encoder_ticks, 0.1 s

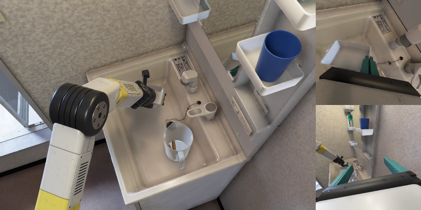R joints 26 -47 -22 142 55 52 73, 344 -265 1285, 93 24 -28, 31 -92 24, 110. L joints 1 49 -5 98 53 1 128, 757 180 821, 52 -5 -85, 9 -99 12, 3. Camera 204 -93 1915, 42 21 -88, 42 -91 -1
2345,1510,1794,3664,2677,2634,2874,110,2062,2606,1989,3168,2650,2063,3508,3

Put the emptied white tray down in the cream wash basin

2346,1510,1795,3664,2677,2634,2874,110,2179,2663,2153,3189,2519,1849,3495,0
